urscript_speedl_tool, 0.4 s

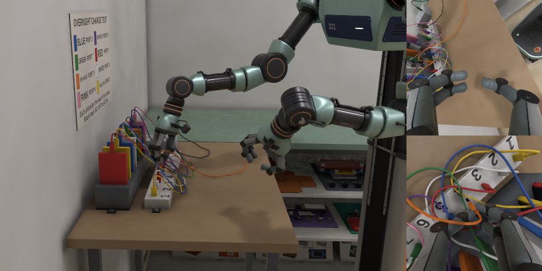R -132 456 1322, -26 93 -26, -55 -36 -75, 0, tips 0 -6 143, 12 10 147, -12 -3 143. L 147 401 1138, -31 78 54, 75 55 -37, 22, tips 0 20 129, 12 -19 130, -12 -19 131. Base. Camera 1398, 0 27 96, 100 -1 0

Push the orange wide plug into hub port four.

speedl(in_tool([0.004, -0.003, 0.008, 0.01, -0.02, 0.00]), a=5) # right
rq_move(255) # right
set_thumb([0.000, 0.000, 0.000]) # right
set_index([0.000, 0.000, 0.000]) # right
set_middle([0.000, 0.000, 0.000]) # right
speedl(in_tool([0.000, 0.000, 0.000, 0.00, 0.00, 0.00]), a=5) # left
rq_move(212) # left
set_thumb([0.000, 0.000, 0.000]) # left
set_index([0.000, 0.000, 0.000]) # left
set_middle([0.000, 0.000, 0.000]) # left
set_base([0.000, 0.000, 0.000])
